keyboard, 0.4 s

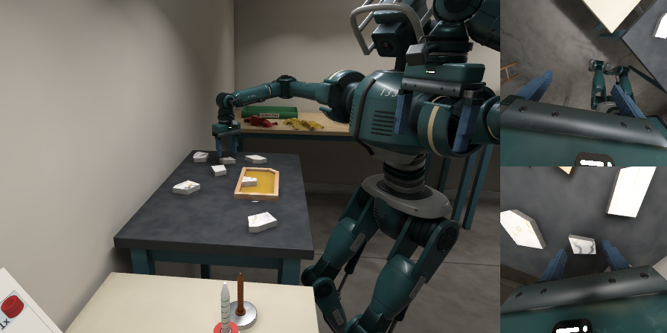R -91 393 1260, 1 100 0, -78 1 -63, 67. L 312 136 544, 0 100 0, -37 0 93, 110. Base. Camera 444, 0 34 94, 100 -1 0

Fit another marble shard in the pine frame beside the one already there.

R> a2 f16 w5 j1 x1
